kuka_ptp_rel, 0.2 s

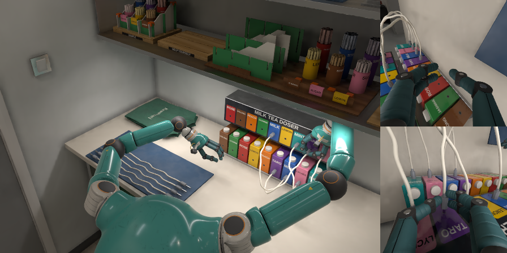R joints 132 84 -87 56 122 -96 -67, 599 -411 208, 16 35 -92, 27 89 38, 6, tips 0 -11 143, 12 11 145, -12 14 146. L joints 99 50 -52 88 107 -60 -41, 580 -39 96, 6 -77 -63, 9 64 -77, 20, tips 0 19 145, 12 -18 146, -12 -18 147. Torso joints 367. Base. Camera -595 -328 1060, 79 28 -55, 34 -94 0

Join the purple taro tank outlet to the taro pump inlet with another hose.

R: PTP_REL {A1 -0.82, A2 -2.54, A3 0.16, A4 -4.96, A5 -0.56, A6 -0.17, A7 -2.34}
R: GRIP(0.0)
R: SET_thumb({thumb_x 0.0, thumb_y 1.2, thumb_z -1.0})
R: SET_index({index_x 0.0, index_y -1.1, index_z 0.0})
R: SET_middle({middle_x 0.0, middle_y -1.0, middle_z -1.0})
L: PTP_REL {A1 0.06, A2 -0.24, A3 -0.06, A4 -0.42, A5 0.03, A6 -0.09, A7 -0.19}
L: GRIP(20.5)
